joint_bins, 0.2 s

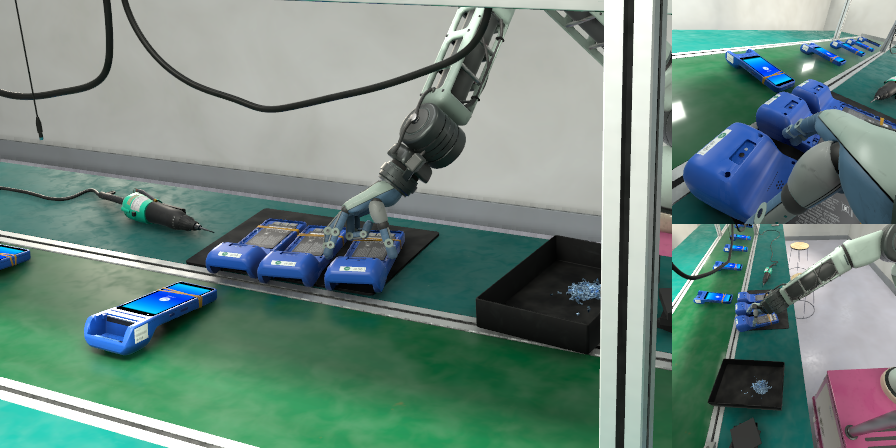R joints -39 38 37 99 -97 26 135, 593 637 791, -16 49 -86, 94 34 3, 81, tips 13 -11 103, 20 89 104, 6 89 105, -8 34 56, -18 33 50. Camera -224 2007 1496, 49 -78 -38, -86 -50 -8

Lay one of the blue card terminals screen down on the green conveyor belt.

129 128 128 130 124 124 129 255 128 128 128 128 128 128 128 128 128 128 128 128 128 128 128
